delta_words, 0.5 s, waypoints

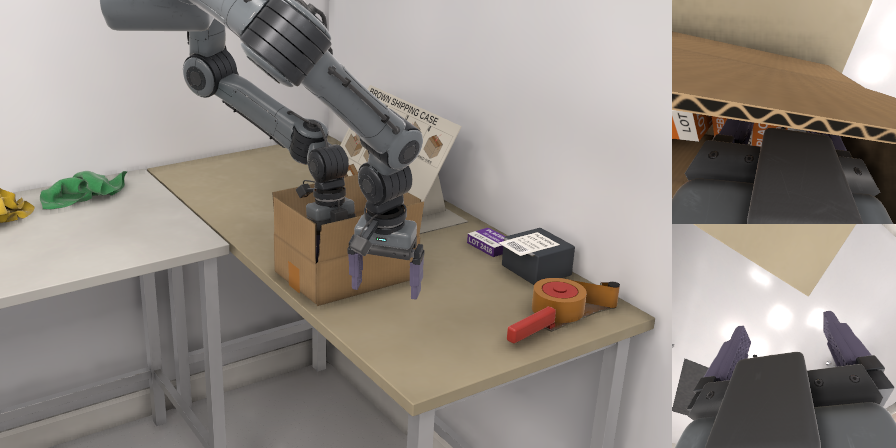R 90 749 1413, 4 99 13, 95 0 -32, 94. L -2 888 1807, 5 99 -9, -86 0 -52, 65. Base. Camera 972, 0 41 91, 100 -1 0

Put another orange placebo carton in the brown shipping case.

L left 5 down 31 near 2 tipaway 0 open 15 B500500500
